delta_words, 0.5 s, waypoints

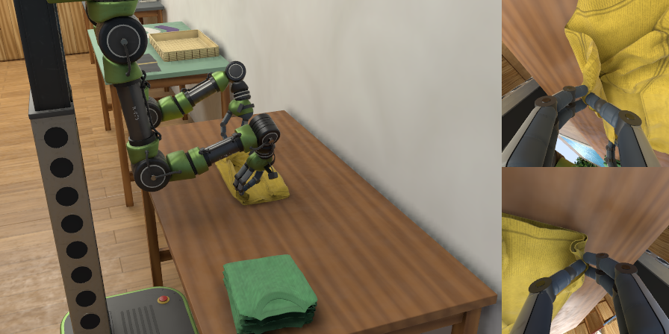R -50 832 1583, -53 85 1, -62 -38 -68, 0, tips 0 -8 145, 12 5 146, -12 4 147. L -101 779 1872, -43 85 -30, 90 38 -22, 0, tips 0 8 145, 12 -5 147, -12 -4 147. Base. Camera 876, -1 43 90, 100 3 0

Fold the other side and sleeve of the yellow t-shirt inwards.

R right 8 down 5 away 2 ccw 1 tipleft 3t500515493i500488494m500487494 L right 29 down 23 away 9 tipnear 1 tipleft 3t500484492i500513494m500514493 B500500500
